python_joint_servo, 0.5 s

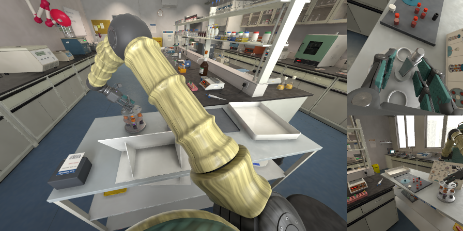R joints 129 -2 13 71 -42 -90 -41, 846 -230 200, -29 -63 -72, -91 41 0, 44. Torso joints 593. Base. Head -37 36. Camera 120 -53 608, 65 -49 -59, -60 -80 0
arm.servo_j([2.246, -0.043, 0.227, 1.242, -0.740, -1.571, -0.712])
arm.gripper.move(0.044)
torso.move(0.593)
base.move(0.000, 0.000, 0.000)
head.move(-0.646, 0.627)

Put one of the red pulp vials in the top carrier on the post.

arm.servo_j([2.362, 0.028, 0.251, 1.298, -0.744, -1.561, -0.777])
